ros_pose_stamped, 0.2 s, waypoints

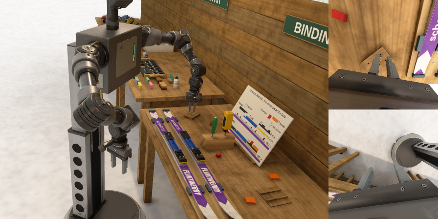R 281 -340 953, 0 0 -100, -95 31 0, 58. L 368 532 892, -1 0 -100, -92 -39 1, 19. Base. Camera 840 -1385 1836, -30 85 -44, 93 37 8
right_pose: {position: {x: 0.2812, y: -0.3400, z: 0.9529}, orientation: {x: 0.588, y: -0.809, z: 0.000, w: 0.001}}
right_gripper: {position: 0.0579}
left_pose: {position: {x: 0.3678, y: 0.5319, z: 0.8921}, orientation: {x: 0.834, y: -0.552, z: -0.006, w: 0.002}}
left_gripper: {position: 0.0190}
base: {forward: 0.0000, left: 0.0000, turn_left: 0.000}

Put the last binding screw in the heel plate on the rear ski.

right_pose: {position: {x: 0.2815, y: -0.3402, z: 0.9527}, orientation: {x: 0.588, y: -0.809, z: 0.000, w: 0.001}}
left_pose: {position: {x: 0.3697, y: 0.5458, z: 0.8869}, orientation: {x: 0.834, y: -0.552, z: -0.002, w: 0.002}}
base: {forward: 0.0001, left: 0.0000, turn_left: 0.000}
